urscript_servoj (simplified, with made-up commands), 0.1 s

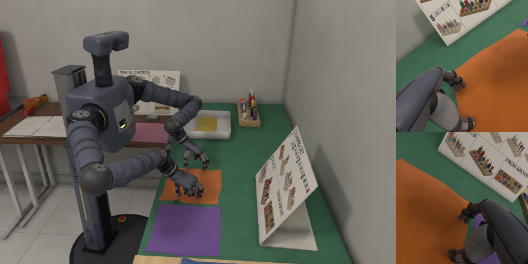R joints 84 55 -107 131 -147 63 -92, 455 -145 28, 1 11 -99, 99 12 3, 60, tips 15 9 124, 24 84 125, 6 84 126, -10 40 66, -21 39 59. L joints 65 33 -89 130 26 -96 102, 430 54 27, 5 -10 -99, -99 -12 -4, 60, tips 15 -9 124, 24 -84 126, 7 -84 125, -10 -40 66, -21 -39 60. Torso joints 606. Base. Camera 764 -1159 842, -23 86 -45, 97 25 -1
right: servoj([1.4623, 0.9589, -1.8684, 2.2863, -2.5674, 1.0943, -1.6030])
right: rq_move(94)
right: set_thumb([0.015, 0.009, 0.124])
right: set_index([0.024, 0.084, 0.125])
right: set_middle([0.006, 0.084, 0.126])
right: set_ring([-0.010, 0.040, 0.066])
right: set_little([-0.021, 0.039, 0.059])
left: servoj([1.1361, 0.5703, -1.5613, 2.2685, 0.4549, -1.6765, 1.7769])
left: rq_move(95)
left: set_thumb([0.015, -0.009, 0.124])
left: set_index([0.024, -0.084, 0.126])
left: set_middle([0.007, -0.084, 0.125])
left: set_ring([-0.010, -0.040, 0.066])
left: set_little([-0.021, -0.039, 0.060])
set_torso([0.606])
set_base([0.000, 0.000, 0.0000])

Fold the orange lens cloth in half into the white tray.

right: servoj([1.4529, 0.9546, -1.8688, 2.2868, -2.5796, 1.1029, -1.5886])
right: rq_move(95)
right: set_ring([-0.010, 0.040, 0.065])
left: servoj([1.1308, 0.5709, -1.5649, 2.2645, 0.4475, -1.6714, 1.7768])
left: set_middle([0.007, -0.085, 0.125])
set_base([0.000, 0.000, -0.0003])
